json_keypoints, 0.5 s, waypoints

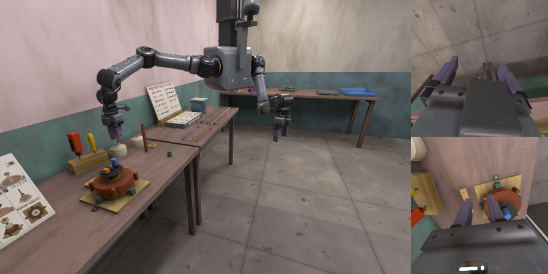R 14 -806 1021, 0 0 -100, 90 44 0, 36. L 460 -45 948, 0 0 -100, 7 -100 0, 94. Base. Camera 988 -1003 1374, -73 57 -38, 63 78 -3
{"right": {"points": [13.9, -806.5, 1140.7, -11.4, -818.3, 1020.6, 39.4, -793.6, 1020.8]}, "left": {"points": [459.9, -44.8, 1068.4, 464.2, -101.7, 948.4, 456.4, 12.0, 948.4]}, "base": [0.0, 0.0, 0.000]}

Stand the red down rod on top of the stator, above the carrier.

{"right": {"points": [14.6, -806.0, 1140.4, -10.5, -817.8, 1020.2, 40.2, -793.1, 1020.5]}, "left": {"points": [460.7, -44.2, 1068.7, 465.1, -101.2, 948.8, 457.3, 12.6, 948.7]}, "base": [75.0, 39.2, -0.263]}
